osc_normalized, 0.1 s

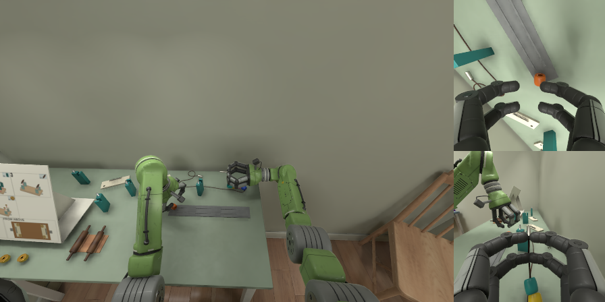R 609 19 103, -1 100 -3, 100 1 1, 1, tips 19 -9 131, 18 8 131, -18 6 131, -18 -6 131. L 515 238 56, 27 2 -96, -82 53 -22, 29, tips 18 23 131, 18 -22 131, -18 -22 130, -18 22 131. Base. Camera 118 3 665, 76 2 -65, 3 -100 0

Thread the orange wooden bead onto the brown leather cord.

[0.000, 0.000, 0.000, 0.000, 0.000, 0.000, 1.00, 0.000, 0.000, 0.000, 0.000, 0.000, 0.000, 0.000, 0.000, 0.000, 0.000, 0.000, 0.000, -0.012, 0.033, -0.030, 0.023, -0.001, -0.029, 0.54, 0.000, 0.000, 0.000, 0.000, 0.000, 0.000, 0.000, 0.000, 0.000, 0.000, 0.000, 0.000, 0.000, 0.000, 0.000]
